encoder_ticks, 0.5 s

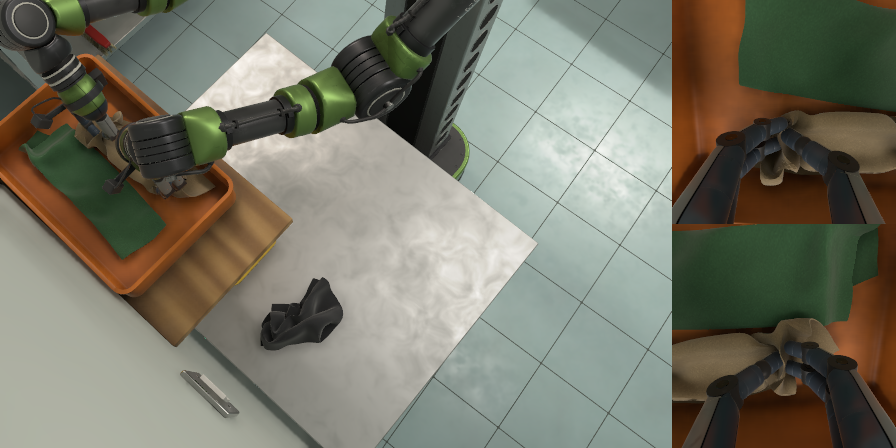R joints 5 33 84 43 -110 101, 660 -201 1188, 9 0 -100, 0 -100 0, 0, tips 0 -8 144, 12 9 147, -12 6 145. L joints -20 38 75 36 -92 116, 660 -51 1189, 9 0 -100, 0 -100 0, 0, tips 0 5 143, 12 -5 147, -12 -8 144. Torso joints 842. Base. Camera 729 413 2141, -21 -19 -96, -66 75 0
2106,2423,3007,2541,799,3194,0,0,-8,144,12,9,147,-12,6,145,1823,2481,2905,2453,998,3371,0,0,5,143,12,-5,147,-12,-8,144,842,0,0,2048

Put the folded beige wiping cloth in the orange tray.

2106,2418,3022,2541,786,3204,0,0,15,131,12,-11,137,-12,-11,137,1819,2463,2940,2457,974,3395,0,0,-15,131,12,16,136,-12,7,138,842,0,0,2048
